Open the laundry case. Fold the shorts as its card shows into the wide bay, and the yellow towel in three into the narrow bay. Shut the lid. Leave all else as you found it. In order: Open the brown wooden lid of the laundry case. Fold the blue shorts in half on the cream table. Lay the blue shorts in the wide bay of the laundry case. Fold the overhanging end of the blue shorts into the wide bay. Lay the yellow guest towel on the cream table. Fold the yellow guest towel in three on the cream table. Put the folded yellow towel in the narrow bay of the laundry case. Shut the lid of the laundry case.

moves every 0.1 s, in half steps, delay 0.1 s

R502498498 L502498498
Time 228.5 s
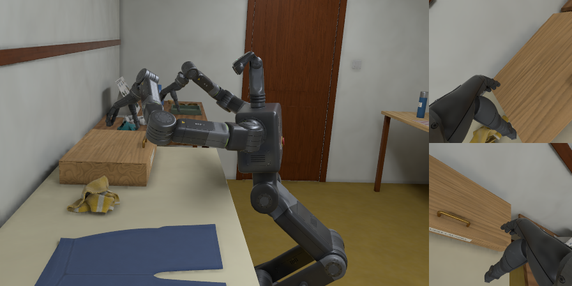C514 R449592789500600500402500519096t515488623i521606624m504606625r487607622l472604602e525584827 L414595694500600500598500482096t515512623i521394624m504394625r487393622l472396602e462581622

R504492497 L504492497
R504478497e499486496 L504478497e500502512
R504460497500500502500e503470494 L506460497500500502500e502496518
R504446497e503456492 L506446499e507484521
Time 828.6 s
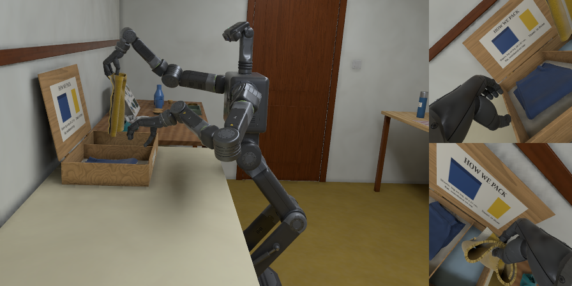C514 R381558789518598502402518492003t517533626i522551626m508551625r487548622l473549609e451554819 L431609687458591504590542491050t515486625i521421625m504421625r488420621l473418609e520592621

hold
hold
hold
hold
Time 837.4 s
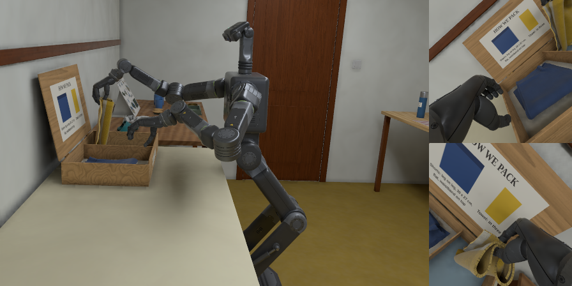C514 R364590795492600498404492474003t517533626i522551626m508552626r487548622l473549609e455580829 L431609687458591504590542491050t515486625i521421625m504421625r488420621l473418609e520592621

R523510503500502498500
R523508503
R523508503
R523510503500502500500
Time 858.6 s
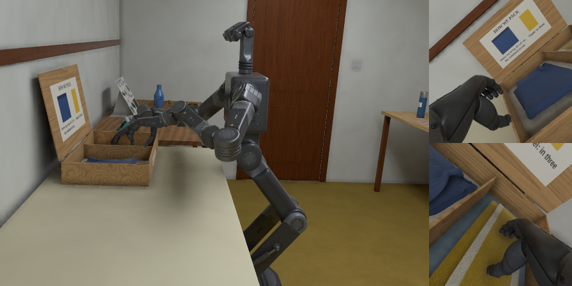C514 R391650797500600500400500493080t515498624i521593625m504593626r487595622l472596607e481614841 L431609687458591504590542491050t515486625i521421625m504421625r488420621l473418609e520592621

R492502501
R492502499i500501500m500503500
R492500499t500501500
Rt500502500i501502500m500503500
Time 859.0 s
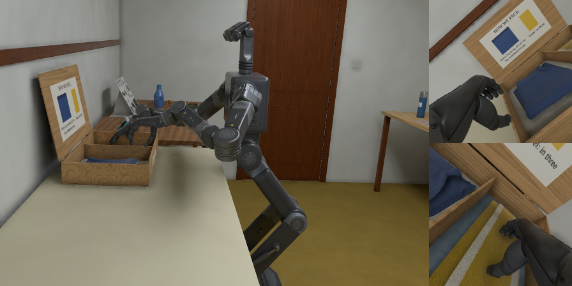C514 R390650797500600500400500493080t515499624i520594625m504594626r487595622l472596607e480614840 L431609687458591504590542491050t515486625i521421625m504421625r488420621l473418609e520592621

hold
hold
hold
R500480502m500502499
R500460502498500502500
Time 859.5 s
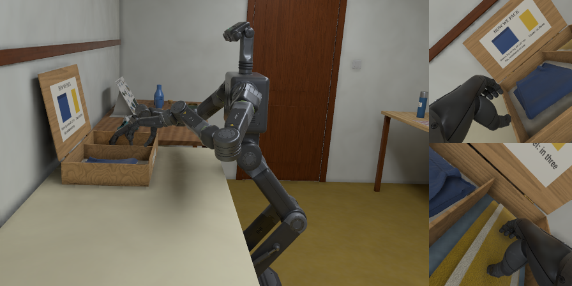C514 R390649797500600500400500493080t515500624i521595626m504595625r487595622l472596607e480614840 L431609687458591504590542491050t515486625i521421625m504421625r488420621l473418609e520592621

R504446501
R512446500499500504500t500499500i500499500m500499500
R520448501501500506500m500498501
R524452501499500508500
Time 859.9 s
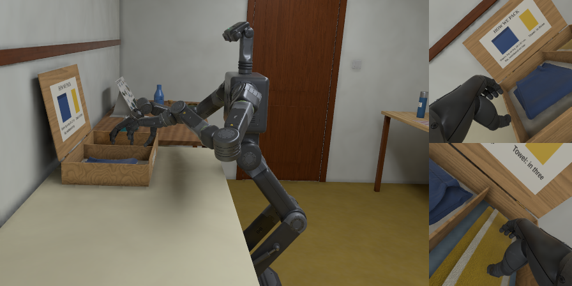C514 R391638797497600499400497493080t515500624i521595626m504595625r487595622l472596607e480612843 L431609687458591504590542491050t515486625i521421625m504421625r488420621l473418609e520592621

R526452500499500508500
R528452500499500508500
R528452500499500508500
R528454500499500508500
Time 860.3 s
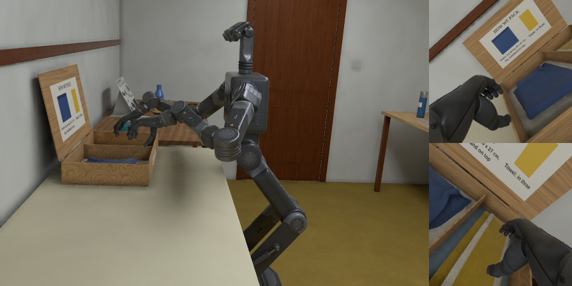C514 R397629797491600499401491493080t515499624i521594626m504594626r487595622l472596607e482611847 L431609687458591504590542491050t515486625i521421625m504421625r488420621l473418609e520592621

R526454500499500508500
R528454500499500508500
R528454500499500508500
R527456502501500508500
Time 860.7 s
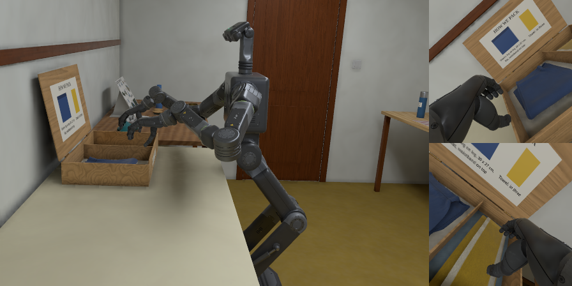C514 R402619797484599498401484493080t515499624i521594626m504594626r487595622l472596607e484610850 L431609687458591504590542491050t515486625i521421625m504421625r488420621l473418609e520592621

R516470502
hold
hold
hold
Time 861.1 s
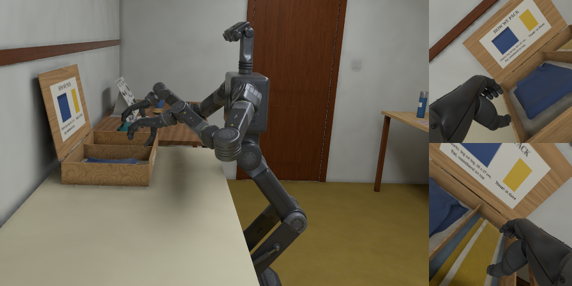C514 R404616797482598499402482493080t515499624i521594626m504594626r487595622l472596607e484609851 L431609687458591504590542491050t515486625i521421625m504421625r488420621l473418609e520592621

B500503500
B500511500
B500523500
B501535500
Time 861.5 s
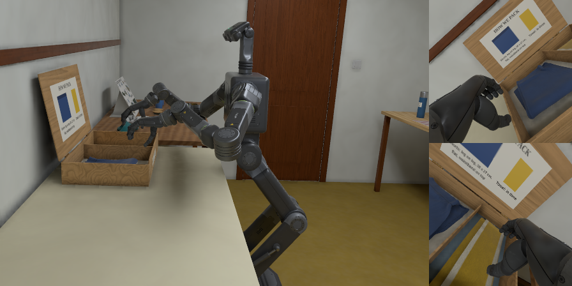C514 R404616794483598498402483493080t515499624i521594626m504594626r487595622l472596607e484609846 L431609684458591504590542491050t515486625i521421625m504421625r488420621l473418609e521592617

B501546500
R501496490 B501553500
B501557499
B502559499
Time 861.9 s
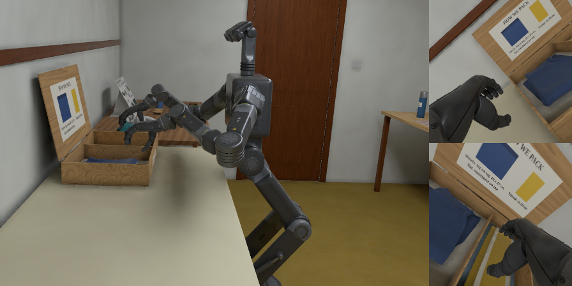C514 R406616770483598499402483493080t515499624i521594626m504594626r487595622l472596607e485609824 L432609661458591504590542491050t515486625i521421625m504421625r488420621l473418609e522592595

B501558500
B501555500
B501547500
B501539500
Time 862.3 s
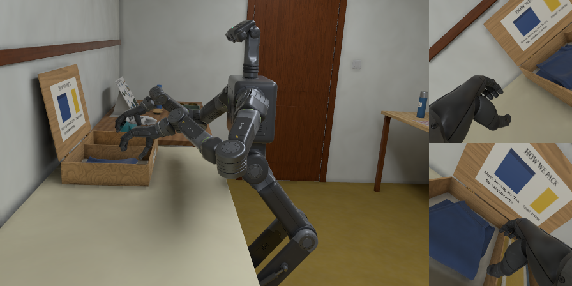C514 R407615747483598499402483493080t515499624i521594626m504594626r487595622l472596607e487609801 L434609637458591505590542491050t515486625i521421625m504421625r488420621l473418609e523592572

B500529500
B500516499
hold
hold
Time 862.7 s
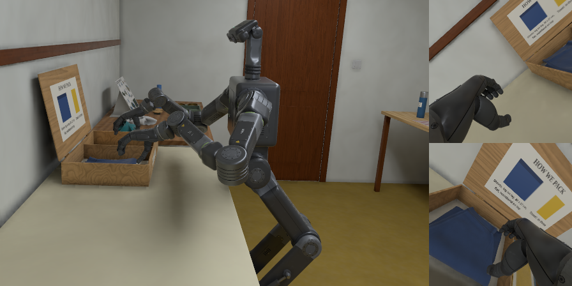C514 R407616739483598499402483493080t515499624i521594626m504594626r487595622l472596607e488609793 L434609629458591505590542491050t515486625i521421625m504421625r488420621l473418609e522593563

hold
hold
hold
hold
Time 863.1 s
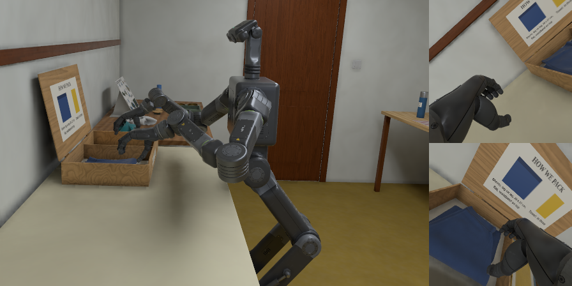C514 R407616740483598499402483493080t515499624i521594626m504594626r487595622l472596607e487609793 L434609630458591504590542491050t515486625i521421625m504421625r488420621l473418609e523592563

hold
hold
hold
R507482505t500505500i500496500m500496500r500496500l500496502 L484494504512498498500t500499499r500503500l500502500
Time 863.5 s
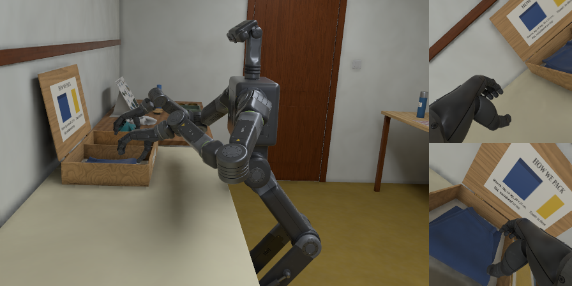C514 R407616739483598499402483493080t515499624i521594626m504594626r487595622l472596607e487609793 L434609630458591504590542491050t515486625i521421625m504421625r488420621l473418609e523592563

R511464507t500511500i500490500m500490500r500491500l500491502 L469488506524496499500t501493499i500503500m500501500
R513454508500500502500t500513500i500489500m500488500r500489500l500489502 L461486507530494498500t500498500i500502500r500502500
R513456508t500512500i500489500m500488500r500488500l500489501 L461488509530494496500t500495500i500503500
R513456510t500511500i500488500m500488500r500488500l500488500 L461488509530496496500t500502500i500500501m500501500
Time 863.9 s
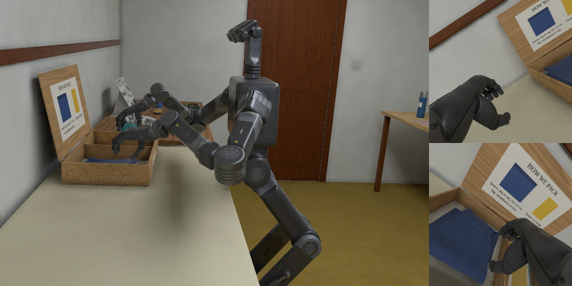C514 R410608741482598499402482493055t515512624i521583626m504582626r487583622l472584609e486607794 L427607632460589520591541502044t515482624i521423625m504421625r488422621l473420609e520595566

R513456510t500510500i500488500m500487500r500488500l500488500 L461486509530496498500t500502500i500499500
R513454508500500502500t500509500i500493500m500494500r500495500l500495500 L461486507530494498500i500499500
R513456508t500502500i500494500m500495500r500495500l500496500 L461488507530494498500
R513454510t500502500i500497500 L461488507532494498500
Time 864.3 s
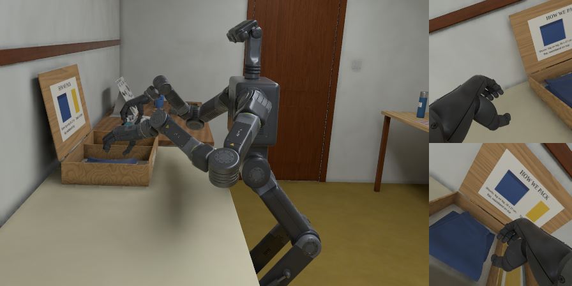C514 R412599743481598499402481493034t515522624i521571626m504571626r487573622l472574609e484603795 L418605634460584537592537514046t515483624i521422625m504422625r488422621l473420609e516599569

R513456510m500498499l500498500 L461488509530494498500
R513456508t501511498i500494499m500496499 L461488509530494498500
R513456508498500502500t500501500i500499500m500499500 L461488509530494498500
R513454508t500500501i500501500m500501500 L463488507530494498500
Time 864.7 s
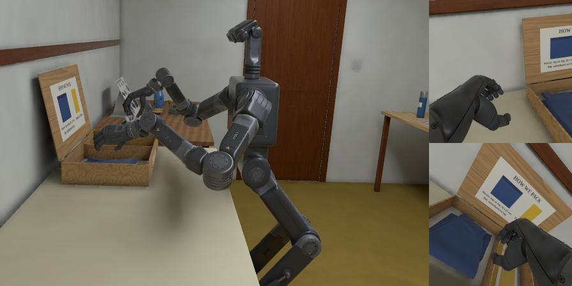C514 R414590745480598499402480493024t516528623i521566625m504568625r487570622l472572609e481599796 L410602636460575554592531525046t515483624i521422625m504422625r488422621l473420609e512603573

R515456510t499497501 L463488509530496498500
R515454510t500499500m500501500 L463490509530496498500
R513456508500498502500e492464515 L463490509530494498500
R511456507e493454523 L463490509530494498500e479512523
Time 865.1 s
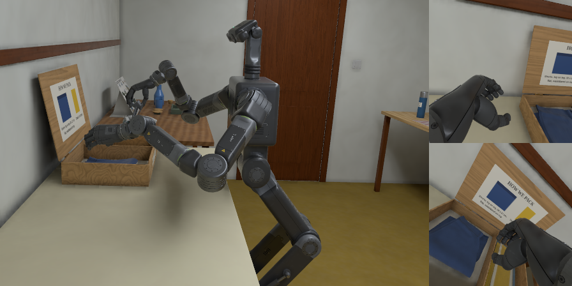C514 R417581746479598498402479493030t515525624i521569625m504569625r487570622l472572609e479594797 L401600638459562567591523534046t515483624i521422625m504422625r488422621l473420609e507606578

R509454507e495448525 L461488509530494498500
R509452505e493448519 L461488509530494498500
R507452505e494446517 L461490509530494496500
R507454505e496448517 L455490514530494496500
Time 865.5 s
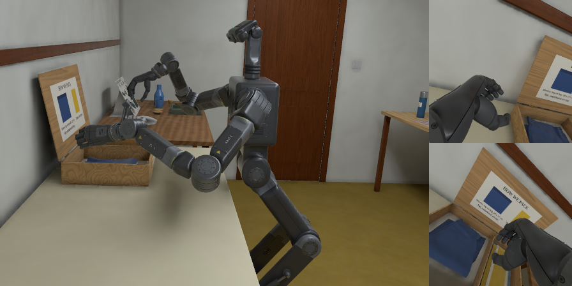C514 R418572747479598498403479493030t515524624i521569625m504569625r487570622l472572609e478583802 L393598641458547577590512541046t515483624i521422625m504422625r488422621l473420609e502608584

R507452505500500500500e498448516 L446486521530494498500
R507454505e498450512 L437488529530494498500
R507454505e499452510 L432486533530494498500
R507454505e501454510 L430486536528494498500
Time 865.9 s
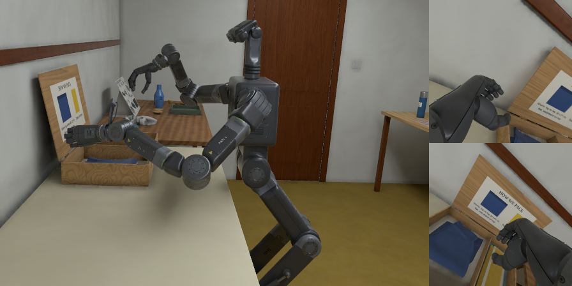C514 R419563749479598499402479493030t515524624i521569625m504569625r487570622l472572609e477573805 L379595647456530584589501546046t515483624i521422625m504422625r488422621l473420609e493610594

R509452505e501454508 L428484536528494498500
R508452503e503454510 L428486534530494498500
R506452503e498460502 L428486534530494496500
R506452503e498464500 L430486534530494496500
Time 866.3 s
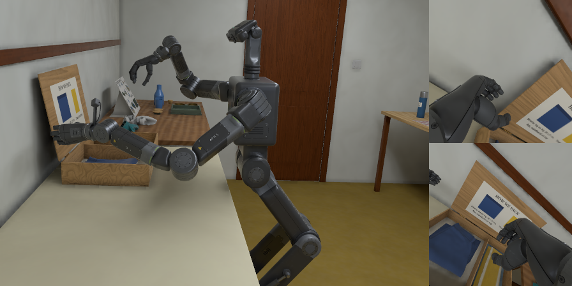C514 R420553750479598498402479493030t515524624i521569625m504569625r487570622l472572609e478563806 L364592654453513587587489548046t515483624i521422625m504422625r488422621l473420609e482606608

R506454503e502458502 L428486534530494498500
R508454503e506454503 L428486532530494498500
R508454503 L432484531528494498500
R506470501e504472499 L456490520518494498500
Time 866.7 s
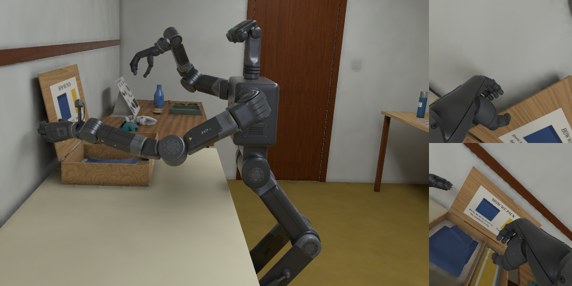C514 R421544751479598498402479493030t515524624i521569625m504569625r487570622l472572609e478555806 L349589661451495587585477547046t515483624i521422625m504422625r488422621l473420609e471597622

Re504488501 L485496506
hold
R503498496 L503498496500500500500
hold
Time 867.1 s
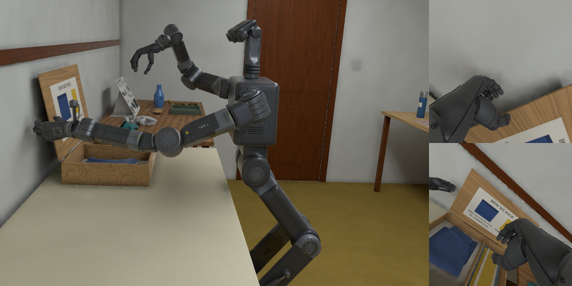C514 R421543751479598498402479493030t515524624i521569625m504569625r487570622l472572609e479553807 L346588662449493586584476548046t515483624i521422625m504422625r488422621l473420609e469594625

hold
hold
hold
hold
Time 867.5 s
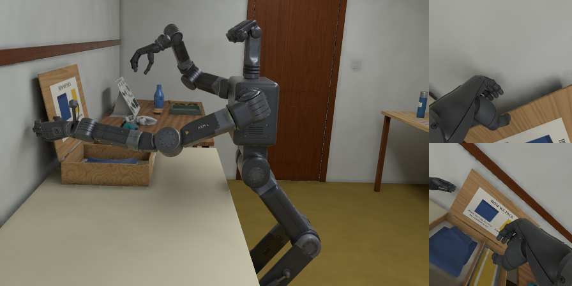C514 R421543751479598498402479493030t515524624i521569625m504569625r487570622l472572609e479553807 L346588662449493586584476548046t515483624i521422625m504422625r488422621l473420609e469594625

R503496496 L507496495
R505496495 L507496493
hold
hold
hold
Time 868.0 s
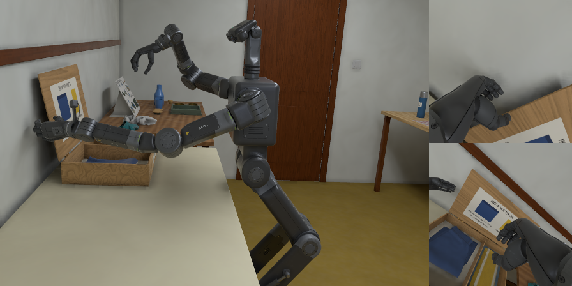C514 R421543751479598498402479493030t515524624i521569625m504569625r487570622l472572609e479553807 L347588662449493586584476548046t515483624i521422625m504422625r488422621l473420609e469595625

L504496501
L503498506
L499498508
L497498510
L499496510
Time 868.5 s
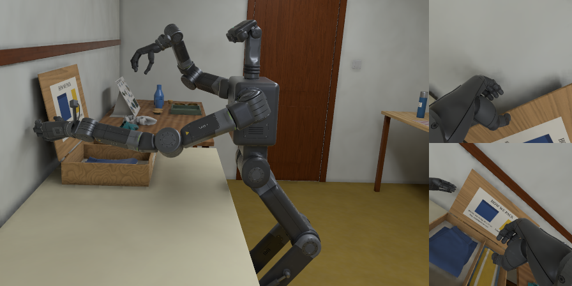C514 R421543751479598498402479493030t515524624i521569625m504569625r487570622l472572609e479553807 L346588663449493586584476548046t515483624i521422625m504422625r488422621l473420609e469594626

L499498508
L499496508
L499498508
L499498510
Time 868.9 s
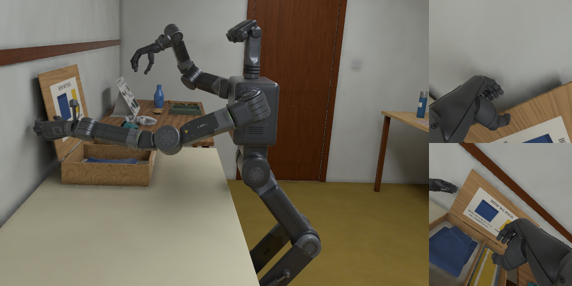C514 R421543751479598498402479493030t515524624i521569625m504569625r487570622l472572609e479553807 L345588666449493586584476548046t515483624i521422625m504422625r488422621l473420609e468593628

L499498510
L499498508
L501498508
L501496510
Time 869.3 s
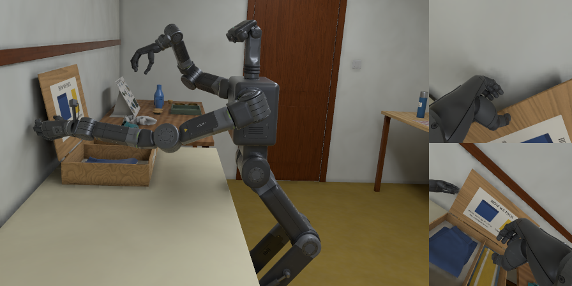C514 R421543751479598498402479493030t515524624i521569625m504569625r487570622l472572609e479553807 L344588668449493586584476548046t515483624i521422625m504422625r488422621l473420609e467591630

L502496512
L503496510
L503496510
L503498510
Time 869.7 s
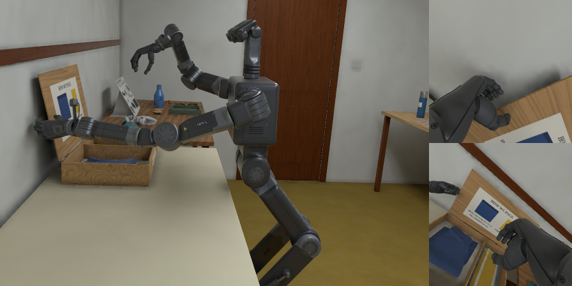C514 R421543751479598498402479493030t515524624i521569625m504569625r487570622l472572609e479553807 L344588670449493586584476548046t515483624i521422625m504422625r488422621l473420609e467591632

L503496510
L503498510
L503496510
L503498510
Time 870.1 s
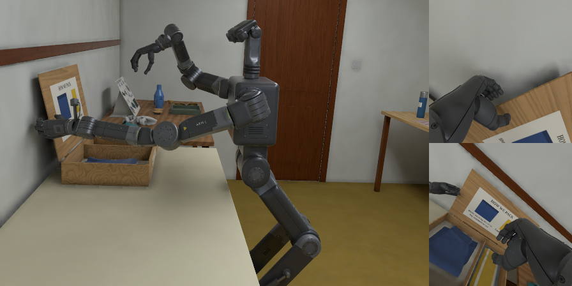C514 R421543751479598498402479493030t515524624i521569625m504569625r487570622l472572609e479553807 L344588673449493586584476548046t515483624i521422625m504422625r488422621l473420609e467590634

L503498510
L501498510
L501496510
L504496512
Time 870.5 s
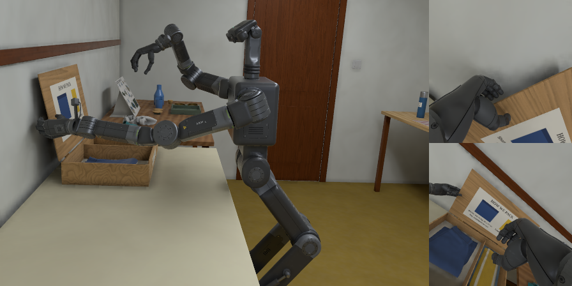C514 R421543751479598498402479493030t515524624i521569625m504569625r487570622l472572609e479553807 L343588675449493586584476548046t515483624i521422625m504422625r488422621l473420609e466589636

L504496512
L503496510e496492503
L503496508e496492501
L504496503e498494500
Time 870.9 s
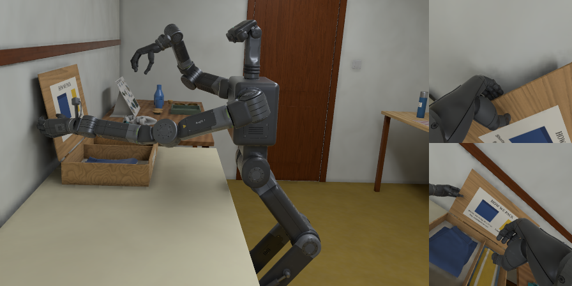C514 R421543751479598498402479493030t515524624i521569625m504569625r487570622l472572609e478553806 L343589678449493586584476548046t515483624i521422625m504422625r488422621l473420609e466588636

Le498498502
hold
hold
hold
